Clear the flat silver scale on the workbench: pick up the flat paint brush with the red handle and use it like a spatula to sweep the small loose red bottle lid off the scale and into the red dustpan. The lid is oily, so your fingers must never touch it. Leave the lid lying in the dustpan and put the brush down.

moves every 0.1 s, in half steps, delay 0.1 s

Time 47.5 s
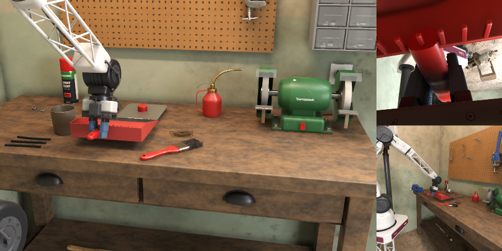C520 R430621549493593465598500482022e395480447

hold
hold
R500508502504500500500
R500518504
R500524504
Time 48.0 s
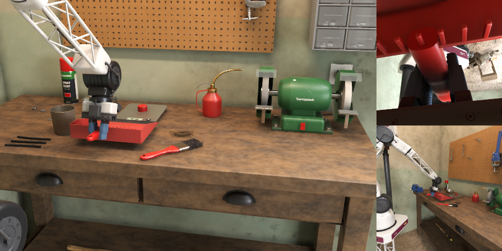C520 R429623549493594465598501481022e396481448

R500524502
R500522502
R500516502504498498500
R500508500
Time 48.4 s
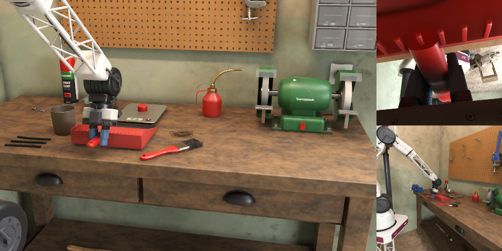C520 R429628549493594466598501481022e397482451

R500502500
hold
hold
R500500500500500500535
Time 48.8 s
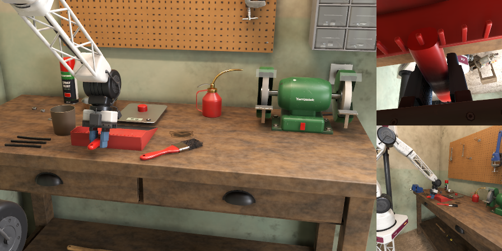C520 R429629549494594466598500482022e397482452

hold
hold
hold
hold
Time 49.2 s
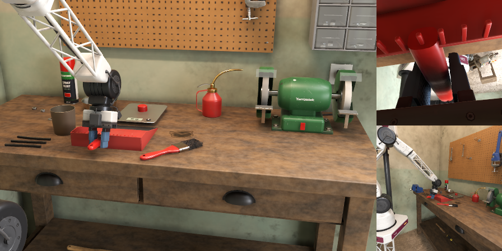C520 R429629549494594466598500482033e397482452

hold
hold
hold
R500494502
R502472510
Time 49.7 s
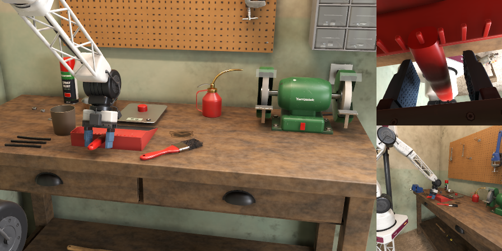C520 R429629549494594466598500482057e397482452

R506446520e494494482
R510426526502502498500
R514422528506506494500
R520442518516512488500
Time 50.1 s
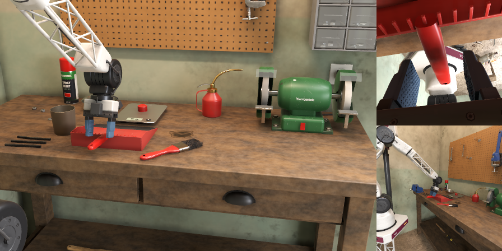C520 R431619553494594467598500481057e396481448

R526466506524516484500
R532484498526518482500
R534492494526520484500
R538498490526524484500
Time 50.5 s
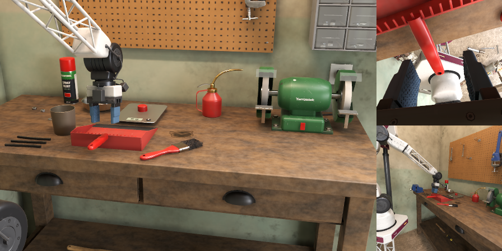C520 R436610555501598481595493471057e393479438

R542500488526526484500
R544506484524526484500
R548510482522526486500
R550512482522528488500
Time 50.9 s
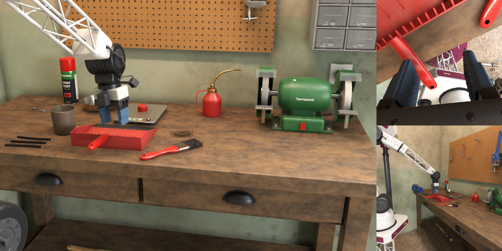C520 R445611553511599498587490452057e390480429

R552514480522528488500
R552520480520528486500
R552522480520530486500e488520480
R552526482522528486500
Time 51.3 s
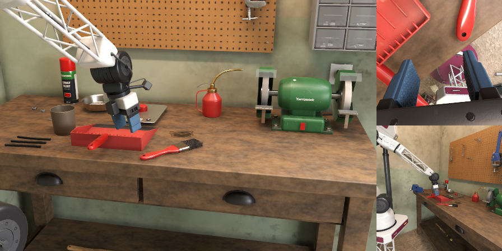C520 R456614548520597510575491434057e387482424

R550530486524526486500
R546536492524522488500
R540540498520518490500
R532544504512510492500
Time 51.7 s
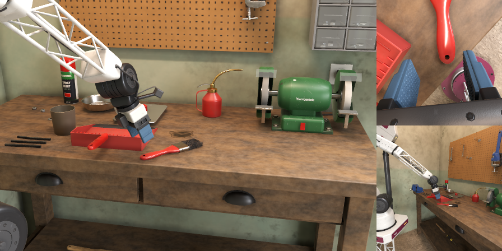C520 R466620546532592521560497420057e385487422

R522544508
R512528506
hold
hold
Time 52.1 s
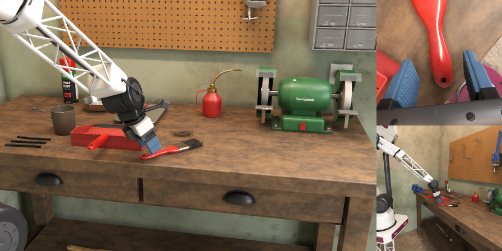C520 R471628547536590524556500417057e388490427

hold
R504510504
R508520506
R512524508
R512522508
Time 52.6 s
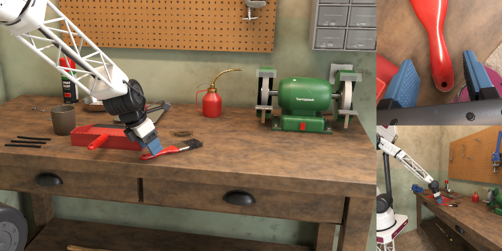C520 R472630547536590524556500417057e389490429

R510518508502498500500
R508514506
R506510504
hold
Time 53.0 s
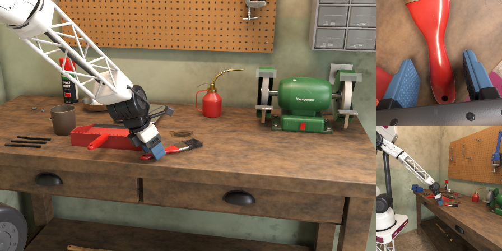C520 R474634549536590525557500418057e391491433

hold
hold
R496500496500500500460
R492500494500500500460
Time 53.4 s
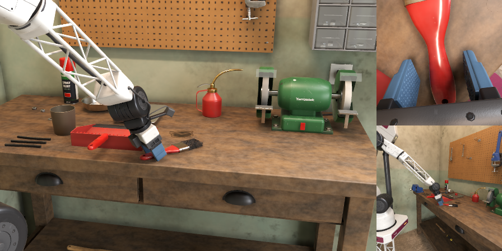C520 R475634549536590525557500418057e392491433

R494500496500500500460
hold
hold
R500500500500500500460
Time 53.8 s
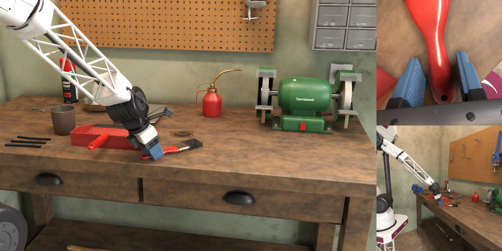C520 R473634548536590525557500418034e391491432

hold
R500494500
R498470500
R494440502498498502500
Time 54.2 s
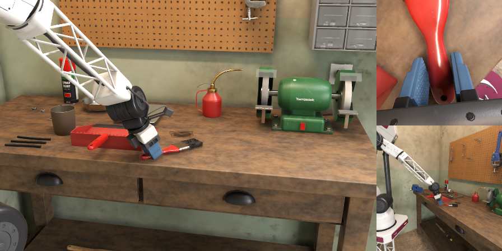C520 R473634548536590525557500418030e391491432

R486420508492490508500e486468476
R476416512486480518500e492462486
R468420520482476522500
R464426526480474522500
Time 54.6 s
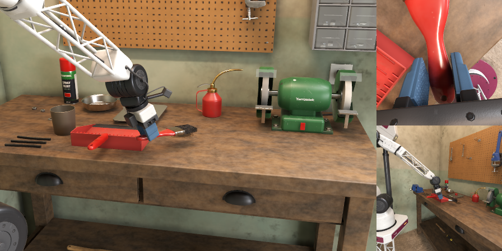C520 R470617550526594522565500424030e388485428

R462432530478474522500
R460434536478476522500
R460440542478476520500
R464444548476474518500
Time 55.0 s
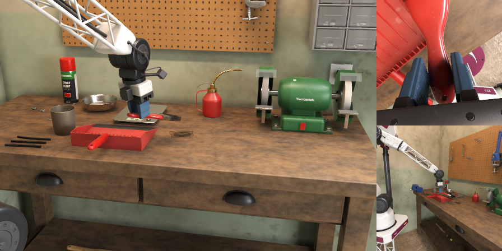C520 R462603557508599510577500437030e390480430

R465448554476474516500
R465450562474476516500
R467452574474476516500
R469456584474476514500
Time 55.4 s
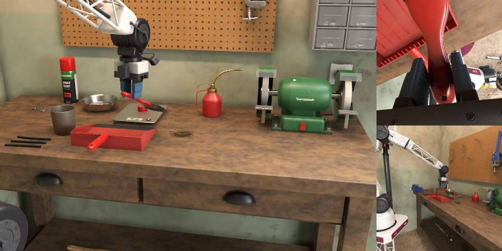C520 R454592569496600492588500452030e395477441

R473464594474476512500
R477470600476476510500
R483478606478480508500
R489484608480482506500
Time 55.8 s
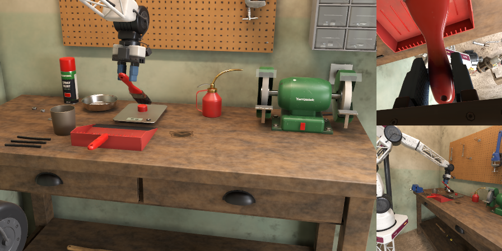C520 R449584588491596473595500468030e402477463

R493494610482484506500
R499500610486488504500
R505504612488490502500e525546612
R509506610490492502500
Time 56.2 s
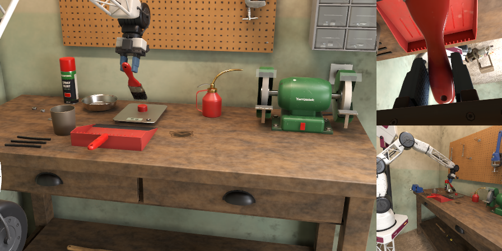C520 R448583612491592461598500478030e408482488

R511510604494494502500
R511514592
R511518572
R508518552
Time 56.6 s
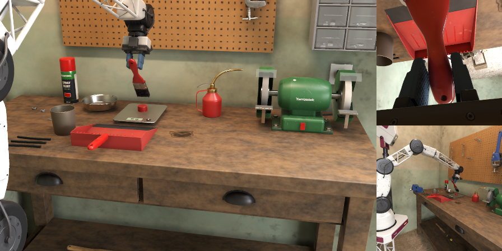C520 R450585633492590456598500481030e413492509

R506510528
hold
hold
hold
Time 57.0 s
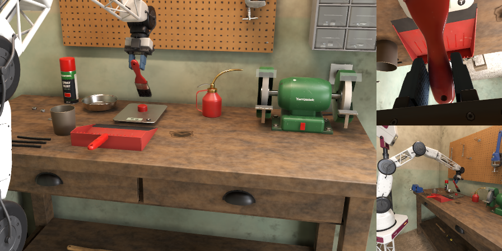C520 R451587638492590457598500481030e414496516

R502520502
R506538504502500500500
R504548498
R500542488
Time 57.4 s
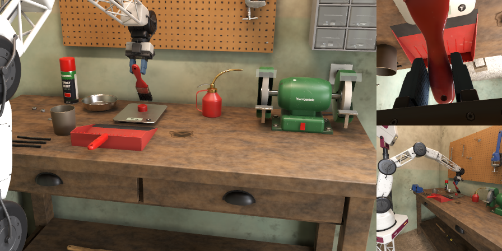C520 R451592638492590457598500481030e415497517

R494530466
R489514442
R483502416
R481500400
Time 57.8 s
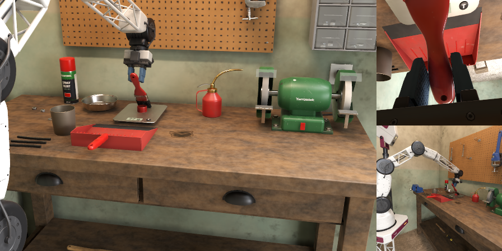C520 R450598629492590458598500481030e414495512

R479498392
R479500390
R479498392
R479500392
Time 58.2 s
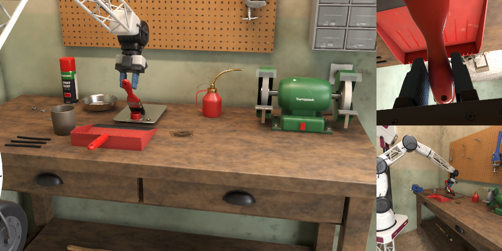C520 R446598606492590458598500481030e409487494

R479504392
R479510394
R481510400e477486418
R483504410e477490422
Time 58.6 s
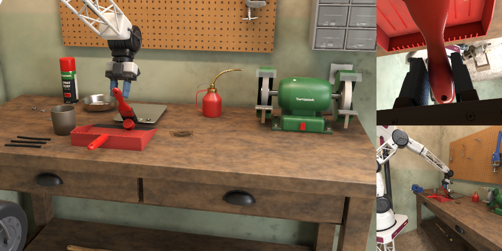C520 R441600584492590458598500481030e404481475

R487500428
R489500446
R494500470
hold
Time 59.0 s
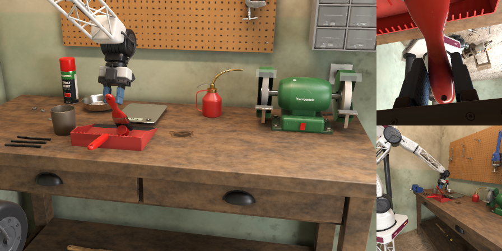C520 R439600570492590458598500481030e400479462

hold
hold
hold
R502470512
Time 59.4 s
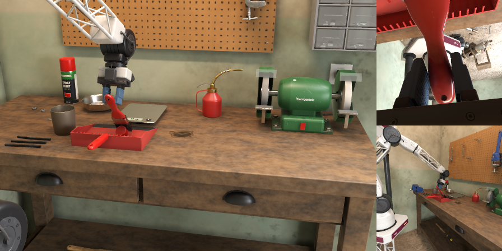C520 R439600569492590458598500481030e400479461

R506448520502500500500
R516456512514500498500
R524486498528500494500
R532508486536500494500
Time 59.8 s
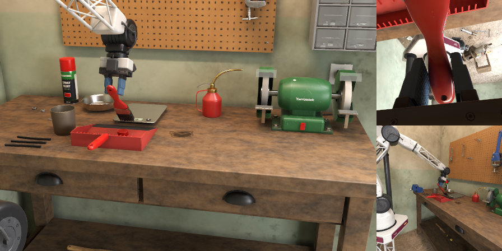C520 R441592572493593464598500481030e400477458

R538522480538500494500
R542530478538500492500
R544536478538500492500
R546540478538500492500
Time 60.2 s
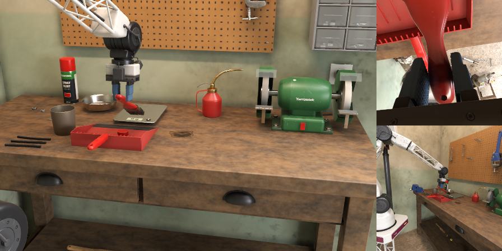C520 R449597568498599490598500482030e396477446

R550544478540500492500
R552550478540500492500
R556554477538500492500
R560558477538500492500
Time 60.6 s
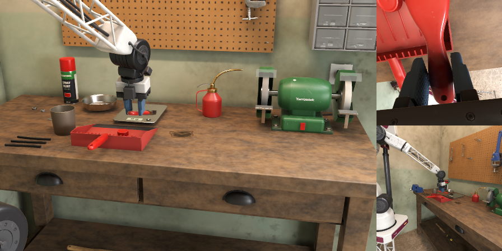C520 R459607564503598518598501482030e393479436

R564562477538500494500e494532486
R570568475532500494500e504538500
R574570477524502494500e514540514
R566568479514502496500
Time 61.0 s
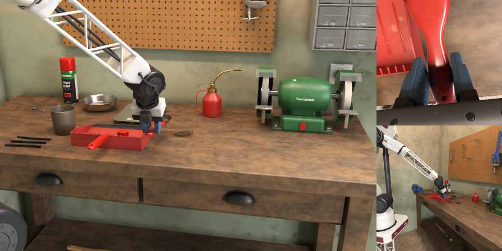C520 R473620559507591541598501482030e393485434

R552562484
R530552492
R512542496
R504522500
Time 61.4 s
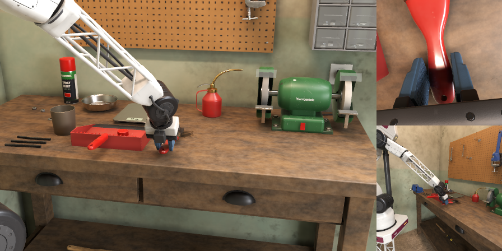C520 R482632557508589544598501482030e398491440

hold
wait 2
R500500500500500500530
hold
hold
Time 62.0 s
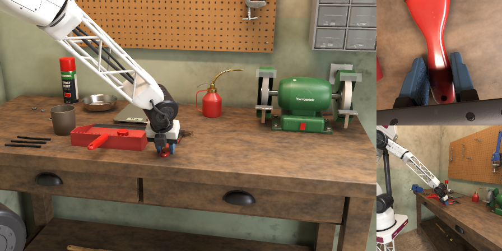C520 R482634557508589544598500481030e399492441

hold
hold
hold
R498488492
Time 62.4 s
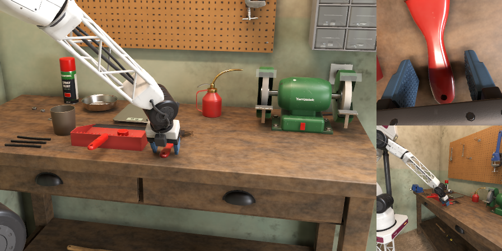C520 R482634557508589544598500481060e399492441

R496462480
R486438470498500500500
R470424464494500498500
R450424464488500498500
